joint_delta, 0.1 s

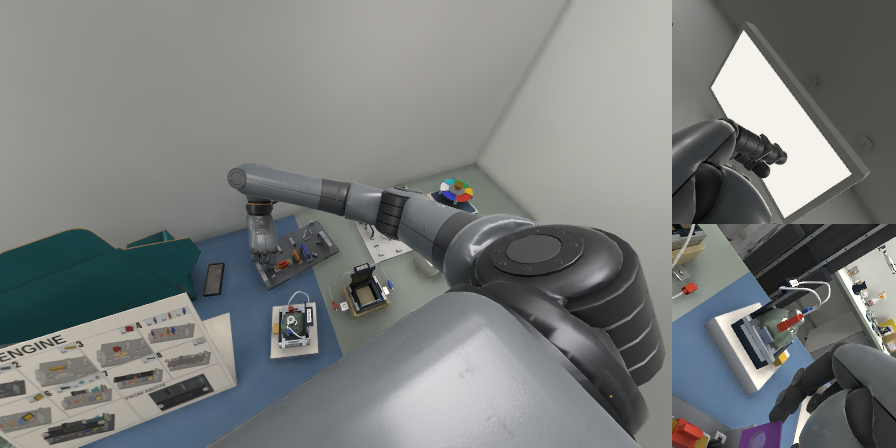R joints 45 25 -47 76 92 -99 -125, 491 -29 965, 1 32 -95, -98 20 5, 12, tips 16 26 123, 25 65 125, 6 45 64, -14 43 56. L joints 26 32 40 135 -141 19 -77, 369 300 1713, 26 -60 76, -39 -78 -48, 96, tips 17 13 122, 29 -106 123, 6 -107 125, -18 -107 121. Torso joints 830. Base. Head -30 54. Camera 114 -35 1575, 51 -29 -81, -50 -87 0

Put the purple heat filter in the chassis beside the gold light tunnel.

R509471488435496499456488t501510497i499490497m500500500r500500500 L501500500501500501500500 B500500500
